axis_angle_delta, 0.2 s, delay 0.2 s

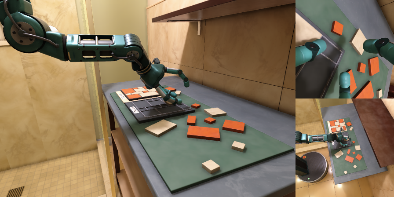R 597 -87 79, 73 -30 -61, -4 -92 40, 62, tips 0 -39 153, 34 19 152, -34 20 153. Base. Camera 212 -599 271, 43 85 -31, 89 -46 -5

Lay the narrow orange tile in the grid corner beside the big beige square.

position: -1.8 -8.2 -1.3; rotation: -0.04 -0.04 -1.00 15.5; gripper: 6.2; thumb: 0.0 -0.1 -0.1; index: 0.0 0.0 0.0; middle: 0.0 0.0 0.0
base: 0.0 0.0 0.0
